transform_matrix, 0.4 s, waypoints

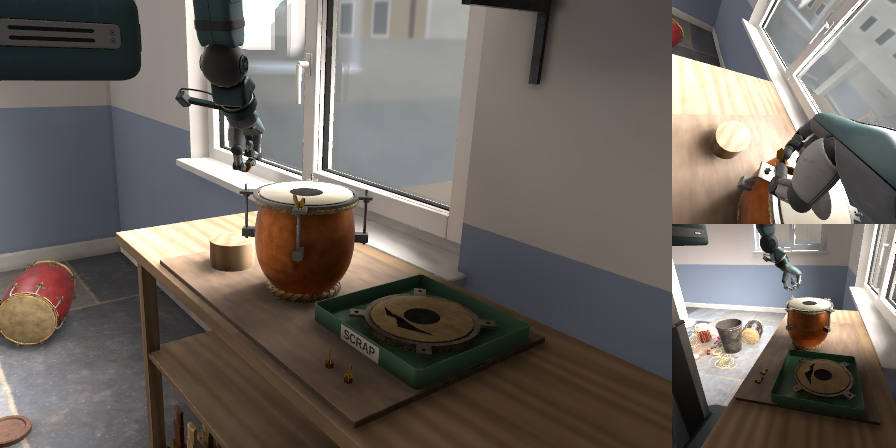R 452 332 1033, 0 0 -100, 78 62 0, 2, tips 18 34 106, 18 57 108, 7 45 62. Camera -34 -671 1274, 55 78 -30, 82 -57 4
matrix: -0.623 0.782 -0.001 0.452 0.782 0.623 -0.001 0.332 0.000 -0.002 -1.000 1.033; gripper: 0.002; thumb: 0.018 0.034 0.106; index: 0.018 0.057 0.108; middle: 0.007 0.045 0.062

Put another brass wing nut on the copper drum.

matrix: -0.624 0.782 -0.002 0.452 0.782 0.624 -0.002 0.332 -0.001 -0.003 -1.000 1.013; gripper: 0.000; thumb: 0.017 0.038 0.104; index: 0.020 0.052 0.104
